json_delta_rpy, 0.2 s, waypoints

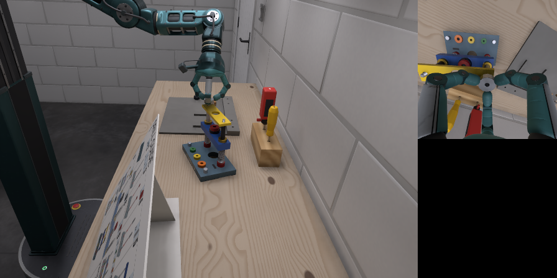R 631 -157 192, 0 0 -100, 12 99 0, 29, tips 0 -23 136, 19 11 137, -20 11 136. Base. Camera 580 -1007 547, 6 86 -51, 100 -4 4

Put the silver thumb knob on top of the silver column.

{"arm": {"position": {"x": -1.2, "y": 0.2, "z": -2.6}, "rotation": {"roll": 4.3, "pitch": -0.3, "yaw": 14.9}, "grip": 0.23, "thumb": {"thumb_x": 0.0, "thumb_y": -3.5, "thumb_z": 0.0}, "index": {"index_x": 3.0, "index_y": 1.5, "index_z": 0.0}, "middle": {"middle_x": -3.0, "middle_y": 1.5, "middle_z": 0.0}}, "base": {"forward": 0.1, "left": 0.0, "turn_left": 0.0}}
